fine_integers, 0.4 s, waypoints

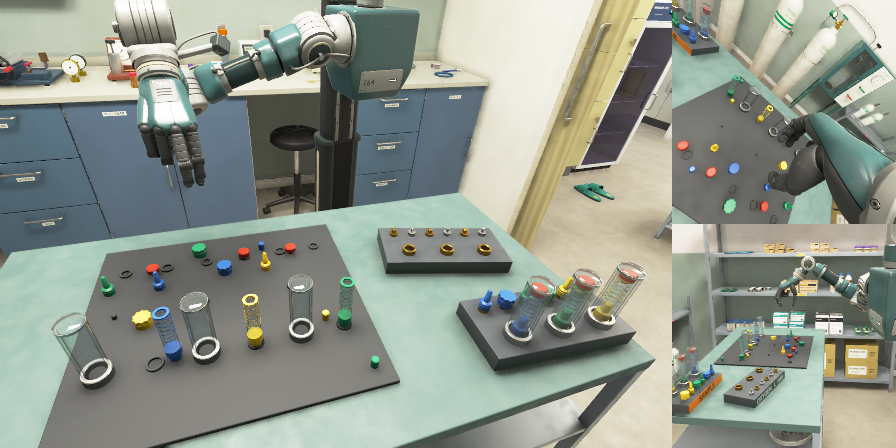R 386 -525 238, 1 0 -100, 100 -3 1, 47, tips 15 15 124, 24 77 125, 6 77 125, -10 40 66, -21 39 60. Base. Camera 952 -562 501, -72 39 -57, 45 89 4
38593,-52470,23788,22539,21805,152,4699,1527,1519,12437,2374,7697,12530,622,7739,12531,-981,4047,6595,-2112,3907,5958,0,0,0

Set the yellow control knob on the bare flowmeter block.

44560,-62484,11570,22913,21121,351,4577,1524,1628,12441,2366,7685,12523,625,7704,12540,-981,3997,6627,-2123,3909,5983,-18,-4,1
